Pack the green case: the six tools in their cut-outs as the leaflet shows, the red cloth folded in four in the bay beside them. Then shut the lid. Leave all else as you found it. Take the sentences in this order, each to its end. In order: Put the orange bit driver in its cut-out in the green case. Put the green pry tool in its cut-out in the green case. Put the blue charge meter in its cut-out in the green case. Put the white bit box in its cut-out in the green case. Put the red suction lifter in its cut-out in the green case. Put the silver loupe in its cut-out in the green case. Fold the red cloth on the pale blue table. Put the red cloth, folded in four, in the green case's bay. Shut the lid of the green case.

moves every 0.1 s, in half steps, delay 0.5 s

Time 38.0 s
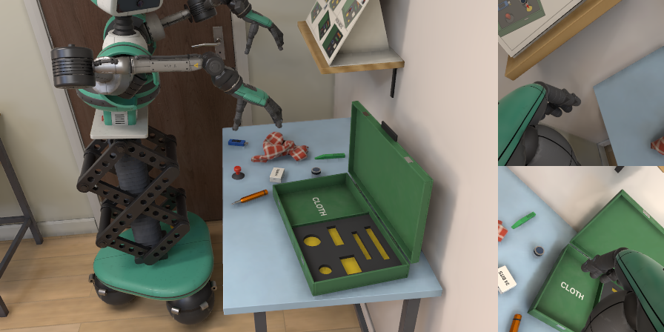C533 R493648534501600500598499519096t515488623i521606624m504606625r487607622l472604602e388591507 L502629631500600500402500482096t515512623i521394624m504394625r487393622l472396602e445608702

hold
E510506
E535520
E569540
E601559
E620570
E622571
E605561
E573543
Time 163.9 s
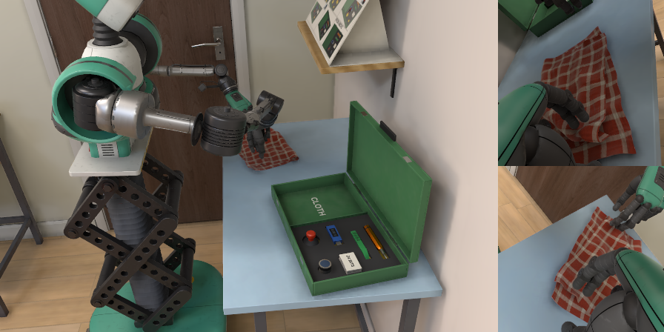C533 R493688567505599490465511593037t515522624i523574625m506574625r490540566l479539559e475621474 L475703631503600495443506582046t515484624i524423625m507423625r490460566l478461559e380645653

R527488371508552498500e433478384 L555498441500516500500
R525488369508552498500e421484392 L543500449500514500500
R525488369506552496500e412488404 L529504465500510498500
R527486369506552496500e406492416 L516510482
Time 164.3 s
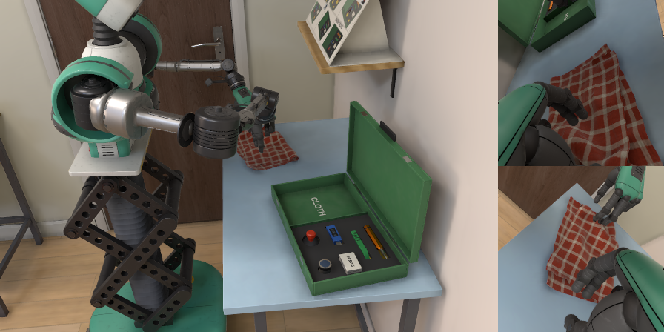C533 R495680556505600493490507599028t515528624i523571625m506571625r490540565l479539559e473614460 L483697622503600496451505587054t515487624i524419625m507419625r490460566l478461559e388644656

R527486369508552498500e404492428 L506512494
R527488369506552498500 L502506498500500500500
R529488369506552496500
R529488367506554496500
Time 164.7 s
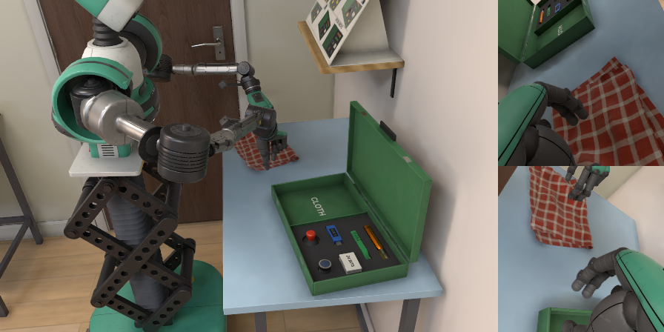C533 R501677528505600498527501596035t515522624i523572626m506572625r490540566l478539560e459610435 L493698610502600496461504592054t515487624i524419625m507418625r490460566l478461559e404648654

R527488369506552496500
R525488371506552496500
R525488383506548498500
R522490401506540498500
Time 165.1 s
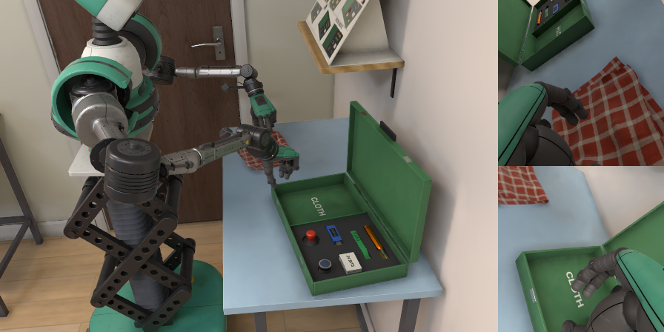C533 R507674500507600501562495578035t515522624i523572626m506572625r490540566l478539560e438608419 L495699609502600496462504592054t515487624i524419625m507418625r490460566l478461559e407650652

R516492426504528498500
R509494452502518498500
R505496476500510498500
R502500490
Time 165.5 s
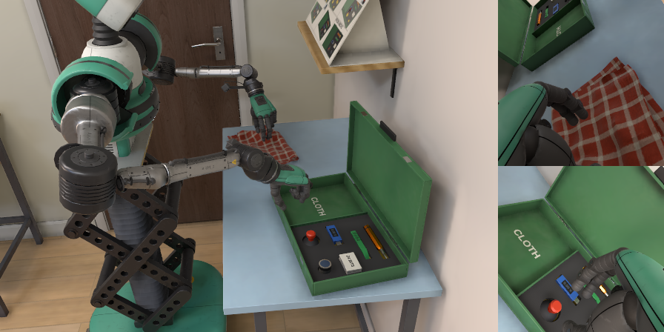C533 R513672472511599504587489548035t515522624i523572626m506572625r490540566l478539560e420607413 L495699609502600496462504592054t515487624i524419625m507418625r490460566l478461559e407650652

hold
hold
hold
hold
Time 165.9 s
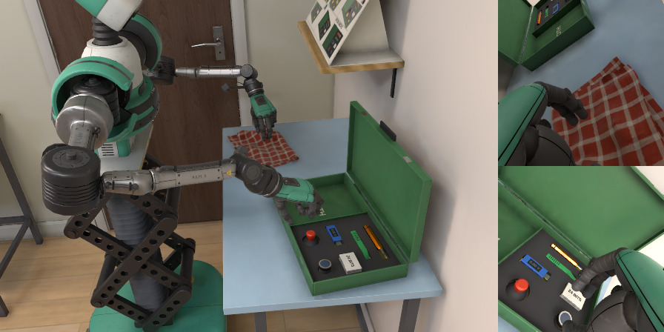C533 R517670458513599505594486530035t515522624i523572626m506572625r490540566l478539560e413606411 L495699609502600496462504592054t515487624i524419625m507418625r490460566l478461559e407650652

L500508500
L502518502500502500500
L502532504
L504538504500502502500
L502534502
L502524500500502500500
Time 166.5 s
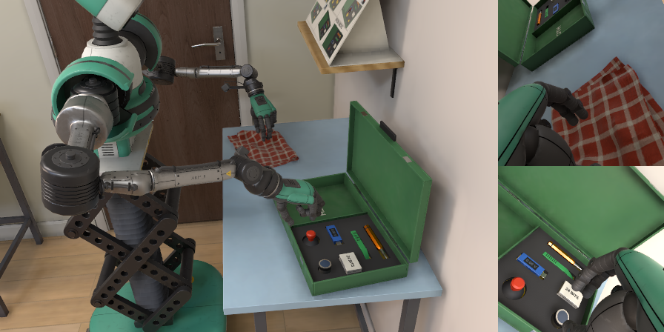C533 R517670457513599505594486530035t515522624i523572626m506572625r490540566l478539560e413606411 L495699609502600496462504592054t515487624i524419625m507418625r490460566l478461559e407650652

L500520500
L500516502
L500508500
L500502500
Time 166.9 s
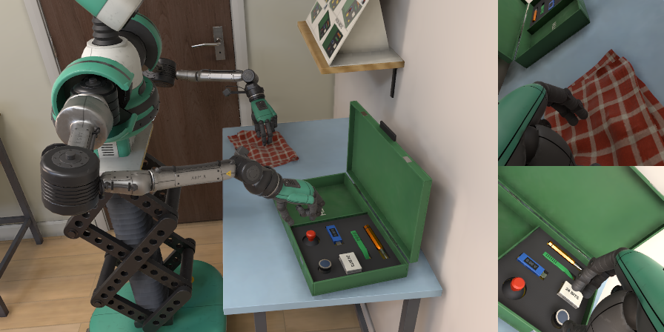C533 R517670457513599505594486530035t515522624i523572626m506572625r490540566l478539560e413606411 L495705609501600496463504593054t515487624i524419625m507418625r490460566l478461559e408652650

hold
hold
hold
L500504500
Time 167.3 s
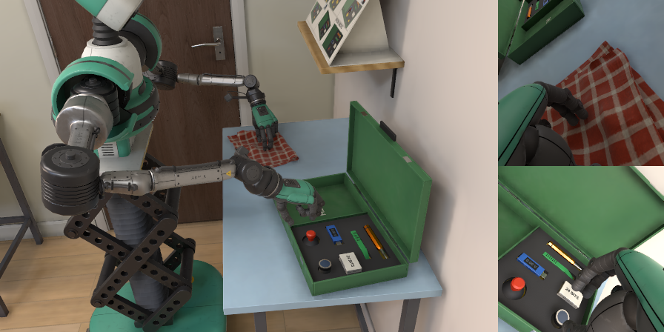C533 R517670457513599505594486530035t515522624i523572626m506572625r490540566l478539560e413606411 L496710610501600496464504593054t515487624i524419625m507418625r490460566l478461559e409653649

L500510500
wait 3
L500510500502500500500
L500510500504500502500t500500501
hold
hold
